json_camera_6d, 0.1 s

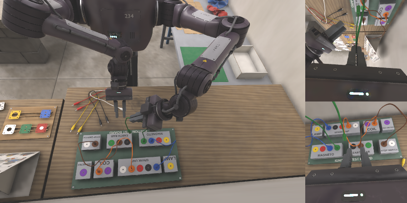R -144 59 708, 0 96 26, -99 3 -11, 21. L -70 63 580, -76 26 59, -10 86 -50, 2. Base. Camera 1722, 9 -49 -87
{"right": {"position": [-0.144, 0.059, 0.708], "rotation": [0.118, 0.262, -0.958, -0.993, 0.029, -0.114], "gripper": 0.021}, "left": {"position": [-0.070, 0.063, 0.580], "rotation": [0.640, 0.441, 0.630, -0.096, 0.859, -0.503], "gripper": 0.002}, "base": [0.000, 0.000, 0.000]}

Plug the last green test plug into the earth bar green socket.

{"right": {"position": [-0.144, 0.061, 0.708], "rotation": [0.118, 0.266, -0.957, -0.993, 0.025, -0.115], "gripper": 0.021}, "left": {"position": [-0.075, 0.065, 0.581], "rotation": [0.639, 0.440, 0.631, -0.096, 0.859, -0.502], "gripper": 0.000}, "base": [0.000, 0.000, 0.000]}
